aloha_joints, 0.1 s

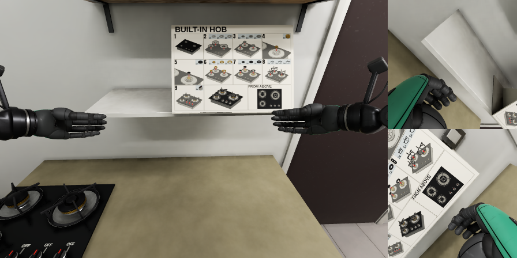R joints 105 86 -101 113 107 -28 91, 520 -249 487, 33 93 -17, 81 -38 -46, 51, tips 15 14 124, 22 79 125, 4 80 126, -12 79 122, -27 82 110. L joints 63 85 -59 113 104 -31 91, 521 246 482, 32 -93 -18, -81 -37 46, 50, tips 15 -15 124, 21 -79 125, 4 -79 125, -12 -80 121, -27 -82 109. Torso joints 429. Base. Camera 92 -3 693, 86 -2 -50, -2 -100 0
[1.106, 1.491, -1.031, 1.970, 1.817, -0.535, 1.581, 0.52, 0.015, -0.015, 0.124, 0.021, -0.079, 0.125, 0.004, -0.079, 0.125, -0.012, -0.080, 0.121, -0.027, -0.082, 0.109, 1.827, 1.508, -1.768, 1.977, 1.862, -0.489, 1.581, 0.53, 0.015, 0.014, 0.124, 0.022, 0.079, 0.125, 0.004, 0.080, 0.126, -0.012, 0.079, 0.122, -0.027, 0.082, 0.110, 0.429, 0.000, 0.000, 0.000]

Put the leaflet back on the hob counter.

[1.104, 1.491, -1.031, 1.965, 1.827, -0.534, 1.570, 0.52, 0.015, -0.014, 0.124, 0.021, -0.079, 0.125, 0.004, -0.079, 0.125, -0.012, -0.080, 0.121, -0.027, -0.081, 0.109, 1.828, 1.503, -1.768, 1.978, 1.853, -0.488, 1.592, 0.53, 0.015, 0.015, 0.124, 0.022, 0.079, 0.125, 0.005, 0.080, 0.126, -0.012, 0.080, 0.122, -0.027, 0.082, 0.110, 0.429, 0.002, -0.042, 0.000]
